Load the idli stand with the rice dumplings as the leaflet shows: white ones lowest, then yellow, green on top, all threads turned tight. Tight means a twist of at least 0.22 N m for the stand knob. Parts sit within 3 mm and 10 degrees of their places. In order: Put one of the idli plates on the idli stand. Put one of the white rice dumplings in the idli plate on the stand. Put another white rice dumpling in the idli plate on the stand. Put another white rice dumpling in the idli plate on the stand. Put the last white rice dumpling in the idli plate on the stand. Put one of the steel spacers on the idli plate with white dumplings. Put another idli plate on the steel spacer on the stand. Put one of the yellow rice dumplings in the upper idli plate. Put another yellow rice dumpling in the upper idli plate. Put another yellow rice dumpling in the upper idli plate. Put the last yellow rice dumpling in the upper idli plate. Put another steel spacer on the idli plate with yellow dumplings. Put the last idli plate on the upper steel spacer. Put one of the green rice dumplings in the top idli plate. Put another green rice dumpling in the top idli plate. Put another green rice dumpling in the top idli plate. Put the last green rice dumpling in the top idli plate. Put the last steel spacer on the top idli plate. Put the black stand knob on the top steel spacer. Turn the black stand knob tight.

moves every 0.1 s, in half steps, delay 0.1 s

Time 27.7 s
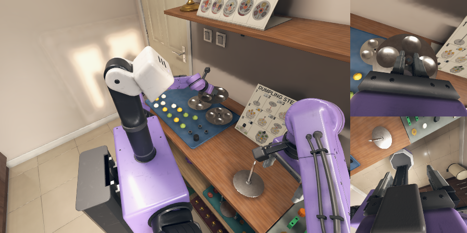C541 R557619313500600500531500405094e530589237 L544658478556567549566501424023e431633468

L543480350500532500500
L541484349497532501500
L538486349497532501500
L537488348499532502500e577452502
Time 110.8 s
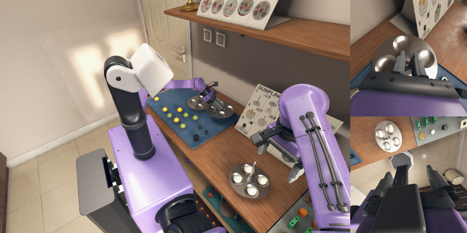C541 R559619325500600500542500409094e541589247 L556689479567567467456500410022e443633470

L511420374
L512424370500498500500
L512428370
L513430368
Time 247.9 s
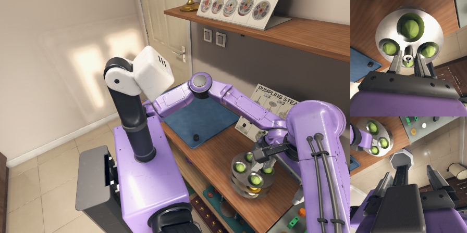C541 R557619312500600500531500405094e529589237 L564674361477597506474500403034e517604414

L495446507
L489424516501502498500
L472426541499504497505
L451450571499506494500
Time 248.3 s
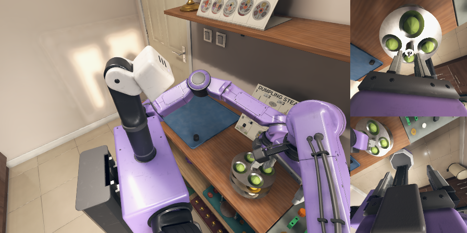C541 R557619312500600500531500405094e529589237 L564668362477597506474500404034e515601415

L434476595497508493504
L424494610497510493500
L421502615497510493504
L419510614497510493500
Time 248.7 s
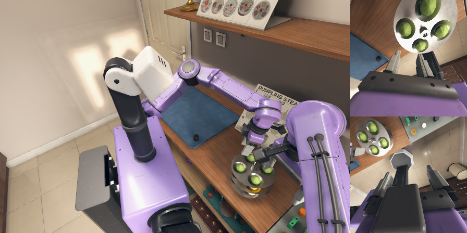C541 R557619312500600500531500405094e529589237 L555661375481598506470500405043e506595430

L421518611497510491503
L421528611497512491500
L422540609497512493500
L425550606497512493500
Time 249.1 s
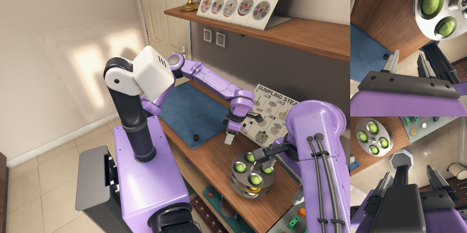C541 R557619312500600500531500405094e529589237 L543663394487599505464500407050e490596448

L427560603497510493500
L429568599497510493500
L431574596497510493500
L434580593497510493500
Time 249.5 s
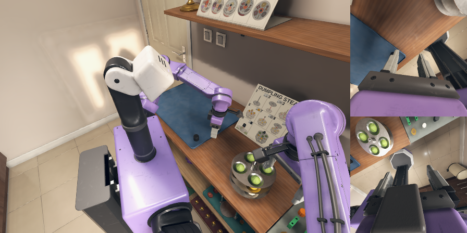C541 R557619312500600500531500405094e529589237 L531672411492600504459500409050e472603462

L435584591497510493500
L436586589496510492500
L437586585496510492500
L441586578497510493500
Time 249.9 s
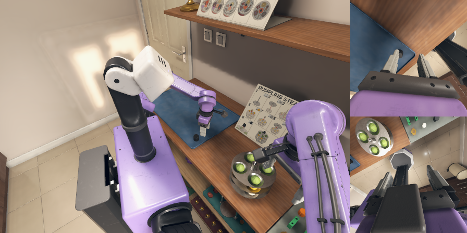C541 R557619312500600500531500405094e529589237 L521685426496600502454500411050e453616469

L450580565499508494500
L464570545
L479552527
L489532512
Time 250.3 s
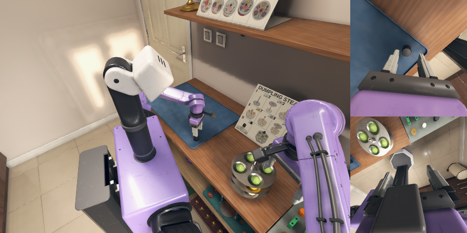C541 R557619312500600500531500405094e529589237 L512698437500600500450500413050e435632469

hold
L499506502500500500500
hold
hold
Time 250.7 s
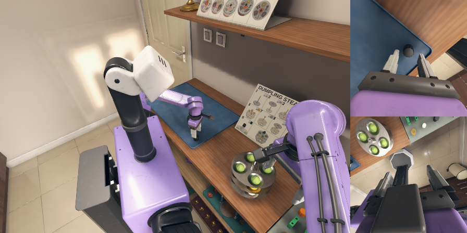C541 R557619312500600500531500405094e529589237 L511702439500600500450500414050e433634468

L500514500
L500528500
L499542502499502502500
L499548502
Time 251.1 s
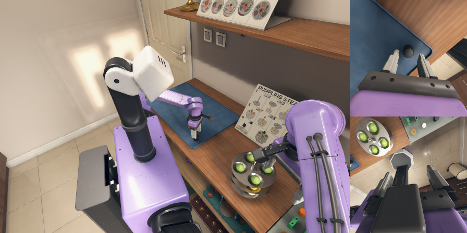C541 R557619312500600500531500405094e529589237 L511704439500600500450500414050e434634468

L499546502
L500540500500500500500
L500528500
hold
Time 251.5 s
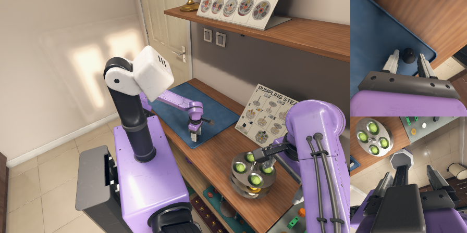C541 R557619312500600500531500405094e529589237 L511711439499600500449499414050e437632469

hold
L500500500500500500460
L500500500500500500460
L500500500500500500461
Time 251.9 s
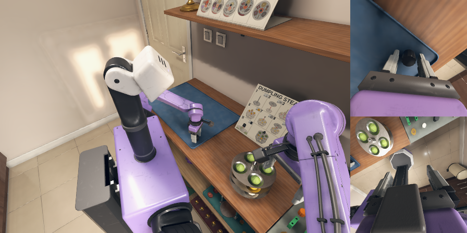C541 R557619312500600500531500405094e529589237 L511713439500600500449500414039e437631469

hold
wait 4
L500480500
L501456498
L505422493
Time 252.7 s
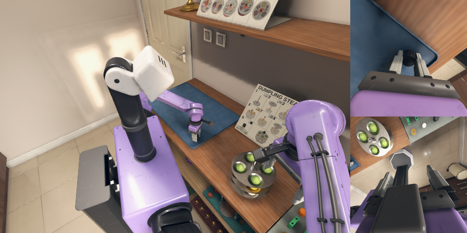C541 R557619312500600500531500405094e529589237 L511712439500600500449500414032e437632469

L509400484500498500500
L514400476500484500500
L521414466500468500500
L528430459500456500500
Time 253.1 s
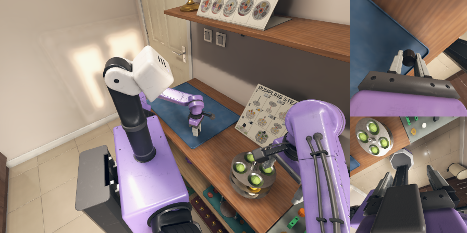C541 R557619312500600500531500405094e529589237 L513697437500600500453500412032e435632469

L536438452500452500500
L537442446499452502500
L539442444499452502500
L540444442500450500500e571442493
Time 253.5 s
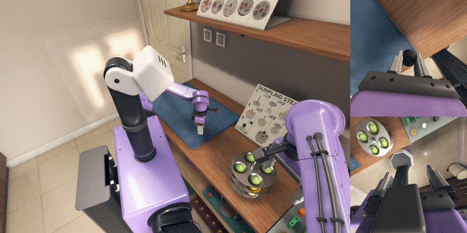C541 R557619312500600500531500405094e529589237 L518687429500600500478500403032e444622470

L540444442500450500500e568448489
L541444441498450499500
L542442439498452499500
L543444437498450499500
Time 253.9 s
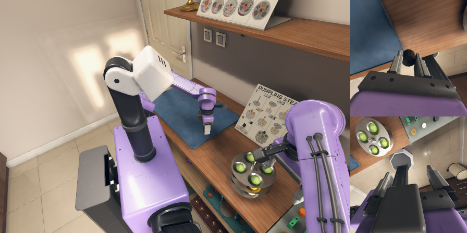C541 R557619312500600500531500405094e529589237 L525678420500600500506500400032e456612468

L544446436498450499500
L545450434498450499500
L544454436500452500500
L544458436500452500500
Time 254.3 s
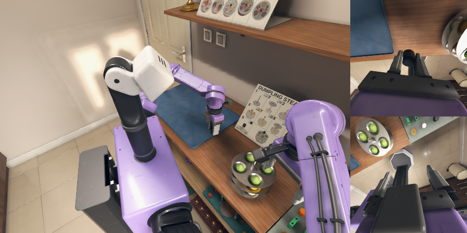C541 R557619312500600500531500405094e529589237 L532669409500600500533500406032e467604464

L544462436500450500500
L544466436498450499500
L544470436498450499500
L544474436498452499500
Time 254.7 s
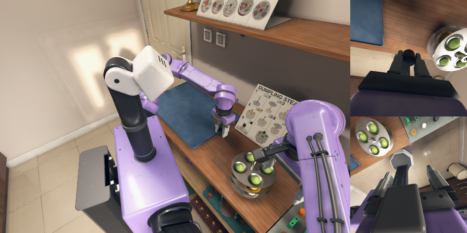C541 R557619312500600500531500405094e529589237 L539663399500600500558500418032e478599457

L546478437500452500500
L544482436500452500500
L544486436500450500500
L544492436499450497500
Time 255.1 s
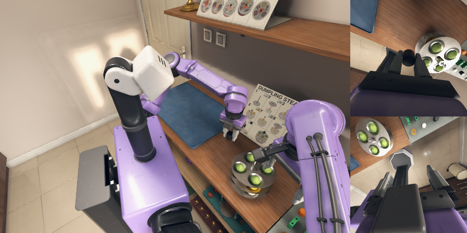C541 R557619312500600500531500405094e529589237 L546659389499600500578501437032e488595450

L545496434499450497500
L547498432499452497500
L549498429498452499500
L550500428500450500500
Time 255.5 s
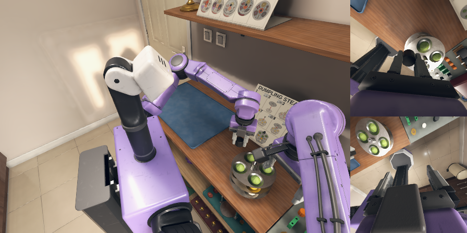C541 R557619312500600500531500405094e529589237 L554658378500600500592500461032e497594441

L550500428500450500500
L548506431500452500500
L542512439498456499500
L532522454499468497500
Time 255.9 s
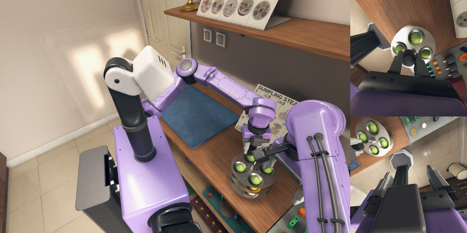C541 R557619312500600500531500405094e529589237 L562659366499600500599501488032e506595430

L520530470499480497500
L510526485
hold
hold
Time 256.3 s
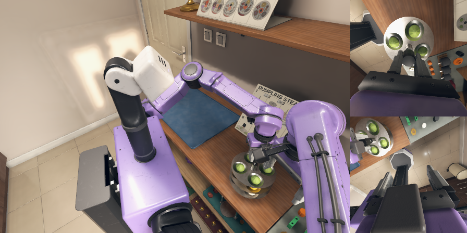C541 R557619312500600500531500405094e529589237 L565663361500600500600500500032e510597424

hold
L500500500
hold
L502502501
L502506501
L501512503
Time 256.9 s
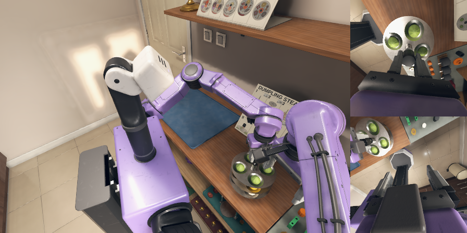C541 R557619312500600500531500405094e529589237 L565663361500600500600500500032e510598424

L499518502499500502500
L499522502
L500524500
L500520500
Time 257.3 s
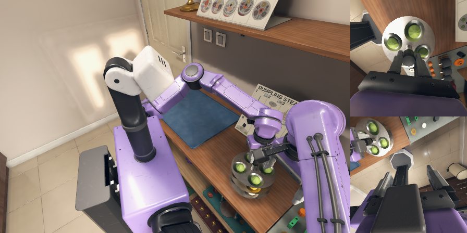C541 R557619312500600500531500405094e529589237 L565666362500600500600500500032e511599424

L500514500
hold
hold
hold
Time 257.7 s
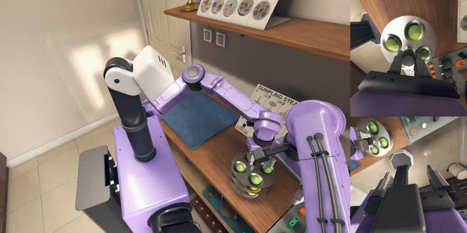C541 R557619312500600500531500405094e529589237 L565669362500600500600500500032e511600424

hold
L500502500
L500506500500508500500
L500506500500546500500
L502508501502588501500
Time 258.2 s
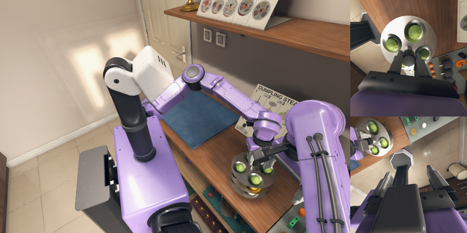C541 R557619312500600500531500405094e529589237 L565669362500600500600500499032e511600425

L502508501502622501500
L502508501500638500500
L502508501500644500500
L502508501501646498500
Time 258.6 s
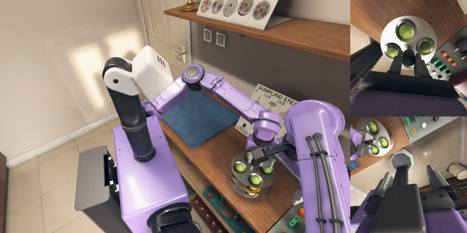C541 R557619312500600500531500405094e529589237 L565669362500600500584500446032e511600424

L502508501501646498500
L502508501501646498500
L502508501501646498500
L503508499501646498500
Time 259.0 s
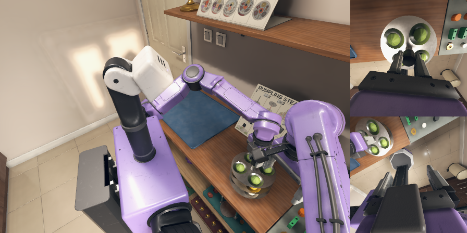C541 R557619312500600500531500405094e529589237 L565669362500600500519500402032e511600425

L503508499501646498500
L503508499501646498500
L503508499501644498500
L503508499501644498500
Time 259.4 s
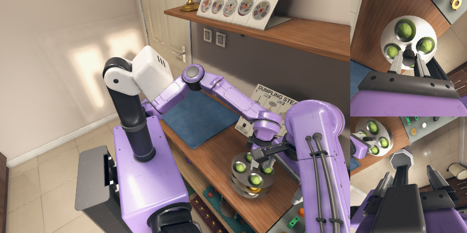C541 R557619312500600500531500405094e529589237 L565669362500600500442500418032e511600425

L503508499499646497500
L501508498499646497500
L501508498499646497500
L501508498499646497500
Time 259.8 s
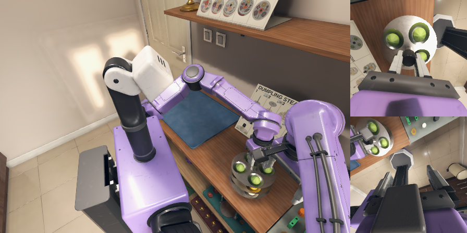C541 R557619312500600500531500405094e529589237 L565669362500600499401500485032e511600425

L501508498499646497500
L501508498499646497500
L501508498499646497500
L501506498498646499500
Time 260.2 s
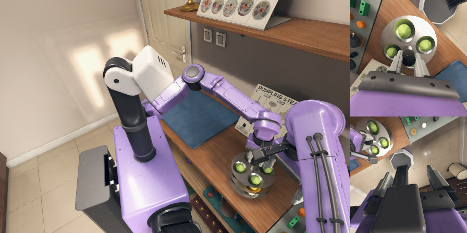C541 R557619312500600500531500405094e529589237 L565669362500600499421500561032e511600425

L501504498498646499500
L501504498498638499500
L500502500498604499500
L500502500498562499514
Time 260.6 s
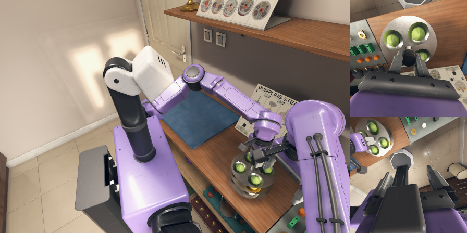C541 R557619312500600500531500405094e529589237 L565669362499600500489500599032e511600424

hold
hold
hold
L500498500500494500500
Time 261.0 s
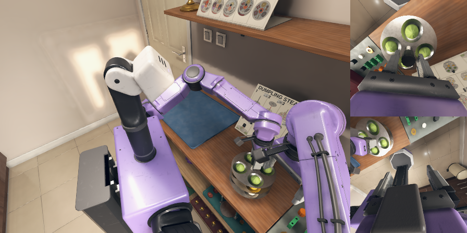C541 R557619312500600500531500405094e529589237 L566669362500600499515501599046e511600425

L500500500500454500500
L501500498500410500500
L500500500500374500500e498494499
L500500500500358500500
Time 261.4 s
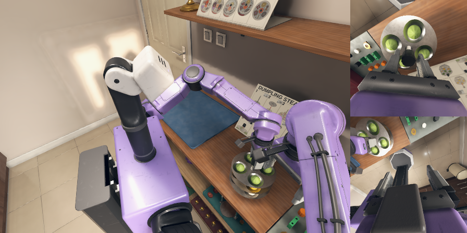C541 R557619312500600500531500405094e529589237 L566669362500600499496501600046e511600425

L500500500500352500500
L498500499500352500500
L500500500500352500500
L500500500500352500500
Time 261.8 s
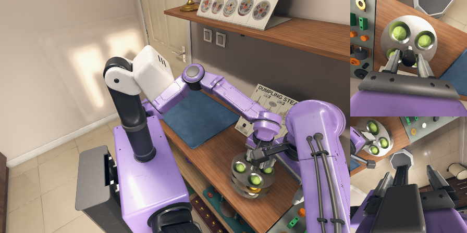C541 R557619312500600500531500405094e529589237 L566669362500600499425501566046e511600424

L500500500500352500500
L500500500498352499500
L500500500498350499500
L500500500498350499500
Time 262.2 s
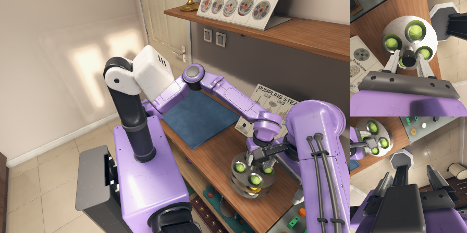C541 R557619312500600500531500405094e529589237 L566669362501600500401501489046e511600424

L500500500499352502500
L499500502499352502500
L500500500500352500500
L500500500500350500500e498494496
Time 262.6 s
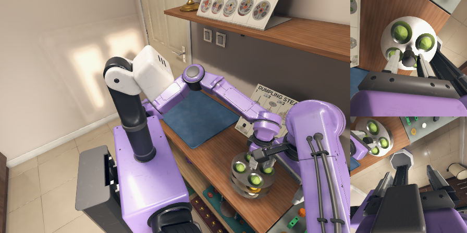C541 R557619312500600500531500405094e529589237 L566669362501600500441500419046e511600425

L498500499500352500500
L499498502500352500500
L500498500500352500500
L500500500499350502500
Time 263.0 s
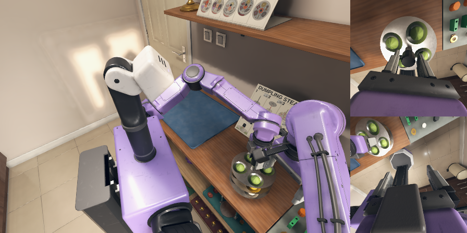C541 R557619312500600500531500405094e529589237 L566669362501600500520500402046e511600424

L500500500499350502500
L500500500499352502500
L499500502500352500500
L498500499500352500500
